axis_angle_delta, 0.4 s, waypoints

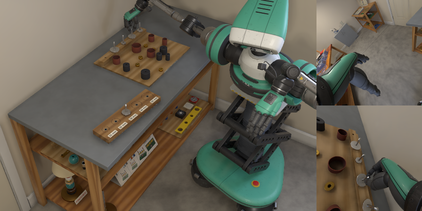R 129 -850 86, -1 0 -100, 90 -43 -1, 0, tips 15 36 124, 16 55 125, 6 43 73, -10 40 65, -22 39 59. L 441 249 308, 0 0 -100, -100 0 0, 96, tips 15 12 123, 21 -106 124, 4 -106 125, -13 -107 122, -28 -104 102. Base. Camera 1440 750 1337, -52 -54 -67, -73 69 1

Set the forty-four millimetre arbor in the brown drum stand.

right position: 0.0 0.0 0.9; rotation: 0.56 -0.83 0.00 0.7; thumb: 0.1 1.0 -0.4; index: 0.1 -0.9 -0.3; middle: 0.0 0.0 -0.4; ring: 0.0 0.0 -0.4; little: 0.1 0.0 -0.4
left position: 0.0 0.0 0.0
base: 0.0 0.0 0.0
